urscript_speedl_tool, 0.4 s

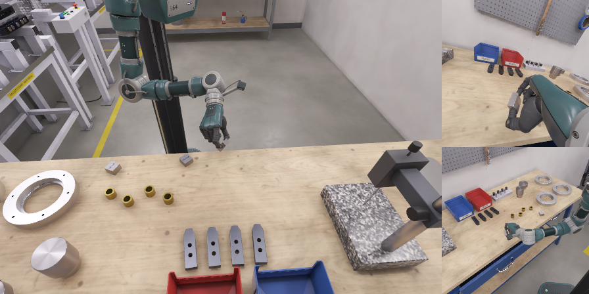R 7 533 525, 28 86 -43, -34 -33 -88, 18, tips 17 23 107, 17 68 108, 6 45 63, -10 42 56, -22 41 51. Camera 1506, 0 72 70, 100 1 0

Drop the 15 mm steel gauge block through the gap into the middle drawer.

speedl(in_tool([-0.108, -0.063, -0.070, -0.13, 0.30, 0.64]), a=5)
rq_move(246)
set_thumb([0.000, 0.000, 0.000])
set_index([0.000, 0.000, 0.000])
set_middle([0.000, 0.000, 0.000])
set_ring([0.000, 0.000, 0.000])
set_little([0.000, 0.000, 0.000])
